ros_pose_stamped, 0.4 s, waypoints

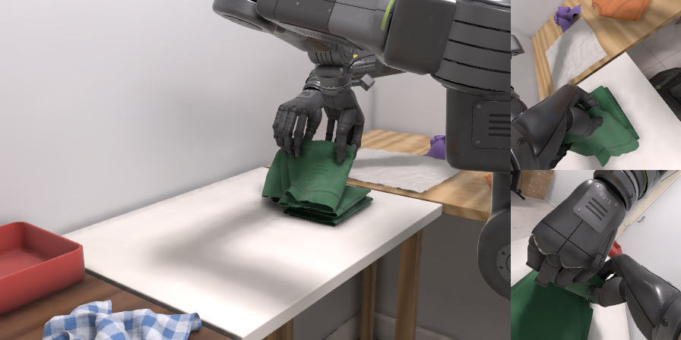R 438 -161 113, 1 32 -95, 4 95 32, 3, tips 17 42 122, 21 61 125, 4 60 125, -13 56 122, -28 58 109. L 340 -158 113, 2 32 -95, 5 95 32, 6, tips 15 -40 123, 21 -61 125, 4 -60 125, -12 -57 122, -27 -57 110. Base. Camera -96 897 408, 50 -82 -27, -86 -52 -1
right_pose: {position: {x: 0.4381, y: -0.1607, z: 0.1130}, orientation: {x: 0.021, y: 0.986, z: 0.163, w: 0.003}}
right_gripper: {position: 0.0034}
right_thumb: {thumb_x: 0.0166, thumb_y: 0.0418, thumb_z: 0.1220}
right_index: {index_x: 0.0207, index_y: 0.0606, index_z: 0.1250}
right_middle: {middle_x: 0.0043, middle_y: 0.0599, middle_z: 0.1245}
right_ring: {ring_x: -0.0125, ring_y: 0.0562, ring_z: 0.1219}
right_little: {little_x: -0.0279, little_y: 0.0581, little_z: 0.1094}
left_pose: {position: {x: 0.3401, y: -0.1580, z: 0.1134}, orientation: {x: 0.025, y: 0.986, z: 0.162, w: 0.006}}
left_gripper: {position: 0.0056}
left_thumb: {thumb_x: 0.0153, thumb_y: -0.0398, thumb_z: 0.1232}
left_index: {index_x: 0.0209, index_y: -0.0606, index_z: 0.1252}
left_middle: {middle_x: 0.0045, middle_y: -0.0601, middle_z: 0.1250}
left_ring: {ring_x: -0.0124, ring_y: -0.0571, ring_z: 0.1220}
left_little: {little_x: -0.0273, little_y: -0.0568, little_z: 0.1096}
base: {forward: 0.0000, left: 0.0000, turn_left: 0.000}

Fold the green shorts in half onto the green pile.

right_pose: {position: {x: 0.4384, y: -0.1615, z: 0.1121}, orientation: {x: 0.022, y: 0.986, z: 0.163, w: 0.004}}
right_gripper: {position: 0.0000}
right_thumb: {thumb_x: 0.0182, thumb_y: 0.0597, thumb_z: 0.1139}
right_index: {index_x: 0.0205, index_y: 0.0477, index_z: 0.1207}
right_middle: {middle_x: 0.0046, middle_y: 0.0551, middle_z: 0.1224}
right_ring: {ring_x: -0.0125, ring_y: 0.0561, ring_z: 0.1218}
right_little: {little_x: -0.0279, little_y: 0.0580, little_z: 0.1094}
left_pose: {position: {x: 0.3404, y: -0.1586, z: 0.1129}, orientation: {x: 0.025, y: 0.986, z: 0.164, w: 0.006}}
left_gripper: {position: 0.0000}
left_thumb: {thumb_x: 0.0175, thumb_y: -0.0611, thumb_z: 0.1139}
left_index: {index_x: 0.0202, index_y: -0.0468, index_z: 0.1201}
left_middle: {middle_x: 0.0041, middle_y: -0.0539, middle_z: 0.1227}
left_ring: {ring_x: -0.0121, ring_y: -0.0550, ring_z: 0.1212}
left_little: {little_x: -0.0272, little_y: -0.0575, little_z: 0.1096}
base: {forward: -0.0002, left: 0.0001, turn_left: 0.000}
